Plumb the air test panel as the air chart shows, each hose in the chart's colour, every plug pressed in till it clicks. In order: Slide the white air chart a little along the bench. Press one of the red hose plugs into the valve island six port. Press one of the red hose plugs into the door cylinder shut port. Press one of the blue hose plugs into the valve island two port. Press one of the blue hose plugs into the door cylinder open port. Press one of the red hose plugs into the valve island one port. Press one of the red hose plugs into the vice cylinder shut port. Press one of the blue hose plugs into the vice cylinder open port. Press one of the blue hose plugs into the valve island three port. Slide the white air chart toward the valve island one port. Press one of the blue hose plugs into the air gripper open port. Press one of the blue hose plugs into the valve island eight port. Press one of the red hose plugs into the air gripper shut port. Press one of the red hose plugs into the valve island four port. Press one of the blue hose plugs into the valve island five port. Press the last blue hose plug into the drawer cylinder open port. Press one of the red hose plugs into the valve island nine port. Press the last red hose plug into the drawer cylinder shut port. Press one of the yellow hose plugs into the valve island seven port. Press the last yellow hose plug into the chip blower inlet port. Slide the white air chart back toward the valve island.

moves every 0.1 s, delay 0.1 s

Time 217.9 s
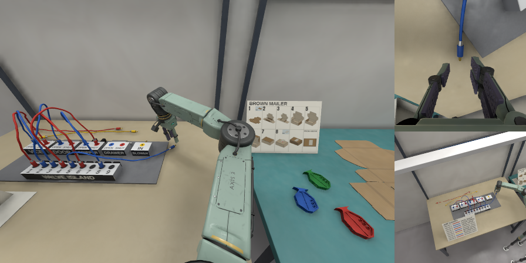C535 R467616396512598515423500564040e528568329

R491514489489501509500
R492517490490502509500
R495515494494501506500
R498512498
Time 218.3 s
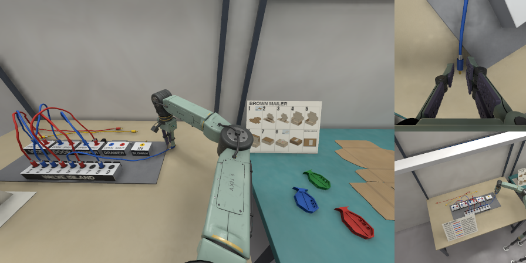C535 R464622391501600501424500565023e528574330

R499508499
R500506499
R502503498
R505501496
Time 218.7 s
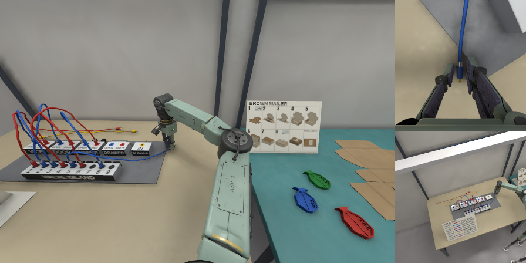C535 R463625391500600500424500565023e529575329

R509500493
R512500491500500499500
R508499492504500496500
R502499496508500493500
